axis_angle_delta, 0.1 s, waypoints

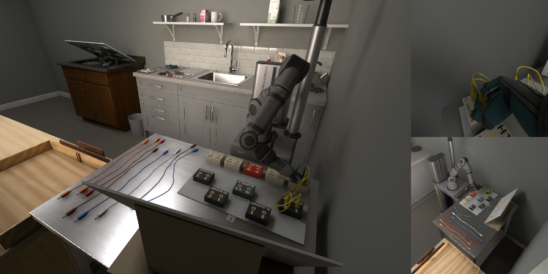R 347 219 151, -55 54 -63, 70 71 -1, 0, tips 15 34 90, 18 41 91, 6 38 53. Base. Camera 1004 188 621, -78 -40 -49, -47 88 1

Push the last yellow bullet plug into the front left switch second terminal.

position: 0.0 0.1 -0.1; rotation: 0.55 0.10 0.83 0.6; thumb: 0.2 1.4 -0.9; index: 0.1 -1.2 -0.9; middle: 0.0 0.0 0.0
base: 0.0 0.1 0.0
